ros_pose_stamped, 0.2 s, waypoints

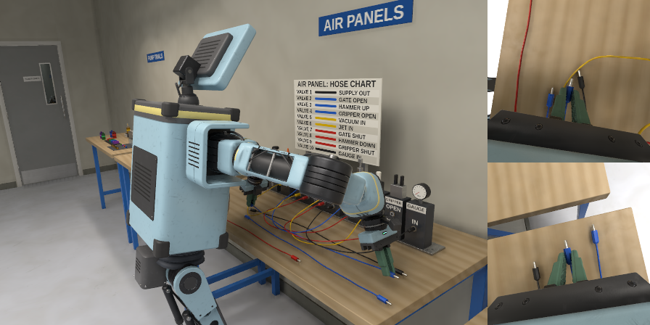R 343 -562 906, 0 -37 -93, -100 -2 1, 12. L 341 137 909, 3 37 -93, 100 -7 1, 12. Base. Camera -470 -1133 1471, 51 82 -24, 84 -54 -5
right_pose: {position: {x: 0.3433, y: -0.5615, z: 0.9057}, orientation: {x: 0.700, y: -0.688, z: 0.132, w: 0.136}}
right_gripper: {position: 0.0116}
left_pose: {position: {x: 0.3413, y: 0.1375, z: 0.9090}, orientation: {x: -0.717, y: -0.671, z: -0.142, w: 0.126}}
left_gripper: {position: 0.0116}
base: {forward: 0.0000, left: 0.0000, turn_left: 0.000}

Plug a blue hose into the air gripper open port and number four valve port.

right_pose: {position: {x: 0.3238, y: -0.5628, z: 0.9538}, orientation: {x: 0.715, y: -0.673, z: 0.134, w: 0.134}}
right_gripper: {position: 0.0000}
left_pose: {position: {x: 0.3243, y: 0.1386, z: 0.9590}, orientation: {x: -0.731, y: -0.654, z: -0.148, w: 0.125}}
left_gripper: {position: 0.0000}
base: {forward: -0.0001, left: 0.0001, turn_left: 0.000}
